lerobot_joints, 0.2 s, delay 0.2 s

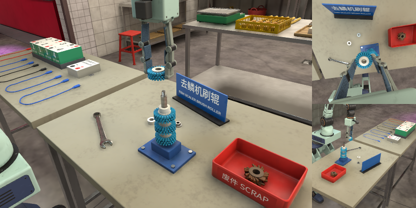R joints 16 11 -10 95 2 74 -32, 440 -181 247, 0 1 -100, 10 -99 -1, 56. Torso joints 272. Base. Camera 27 -593 468, 60 63 -49, 70 -72 -6
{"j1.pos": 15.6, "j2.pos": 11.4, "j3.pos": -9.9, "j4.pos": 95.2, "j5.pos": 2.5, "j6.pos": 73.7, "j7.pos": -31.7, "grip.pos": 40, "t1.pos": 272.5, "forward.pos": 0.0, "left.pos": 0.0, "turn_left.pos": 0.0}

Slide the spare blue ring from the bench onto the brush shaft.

{"j1.pos": 18.9, "j2.pos": 10.6, "j3.pos": -12.7, "j4.pos": 96.6, "j5.pos": 2.2, "j6.pos": 72.9, "j7.pos": -32.3, "grip.pos": 33, "t1.pos": 272.5, "forward.pos": -0.1, "left.pos": -0.1, "turn_left.pos": 0.0}
